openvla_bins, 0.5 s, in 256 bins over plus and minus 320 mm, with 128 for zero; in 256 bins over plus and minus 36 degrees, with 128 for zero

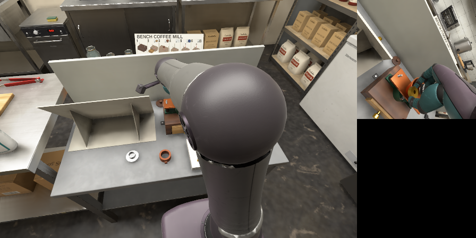R -22 -100 720, 28 55 79, -32 -72 62, 11, tips 15 27 124, 15 63 125, 6 45 62, -10 43 56, -22 42 51. Base. Head -9 50. Camera 1483, 0 -64 -77

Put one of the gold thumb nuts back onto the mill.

119 130 147 129 126 126 0 128 128 128 128 128 128 128 128 128 128 128 128 128 128 128 128 128 128 128 128
